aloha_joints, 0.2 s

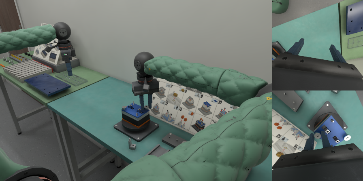R joints 90 29 -91 102 -90 89 -149, 755 -7 970, 0 0 -100, -67 74 0, 24. L joints 103 63 -97 98 96 -93 -10, 785 459 1064, 0 0 -100, 71 71 0, 88. Torso joints 640. Camera 6 -388 1487, 77 44 -46, 47 -88 -5
[1.795, 1.103, -1.695, 1.710, 1.674, -1.624, -0.180, 0.80, 1.579, 0.512, -1.589, 1.780, -1.573, 1.556, -2.605, 0.22, 0.640]

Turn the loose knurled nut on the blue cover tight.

[1.794, 1.103, -1.695, 1.710, 1.674, -1.623, -0.180, 0.80, 1.579, 0.512, -1.589, 1.781, -1.573, 1.556, -2.601, 0.00, 0.640]
